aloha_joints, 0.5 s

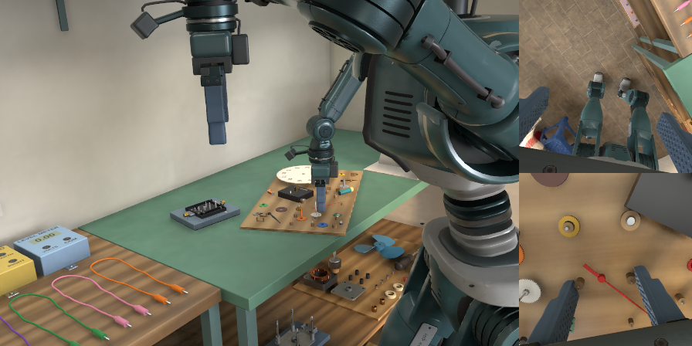R joints 44 108 -99 116 74 -37 26, 169 -508 23, 0 -1 -100, -18 -98 1, 58. L joints 126 38 -98 105 -59 97 -114, 392 140 410, 0 0 -100, 0 -100 0, 110. Torso joints 447. Base. Camera 352 837 571, -1 -95 -32, -100 3 -5
[2.205, 0.668, -1.713, 1.829, -1.027, 1.692, -1.982, 1.00, 0.773, 1.883, -1.736, 2.029, 1.291, -0.640, 0.453, 0.53, 0.447, 0.000, 0.000, 0.000]

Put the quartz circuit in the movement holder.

[2.205, 0.668, -1.714, 1.830, -1.027, 1.692, -1.982, 1.00, 0.775, 1.895, -1.730, 2.037, 1.304, -0.643, 0.440, 0.64, 0.447, 0.000, 0.000, 0.000]
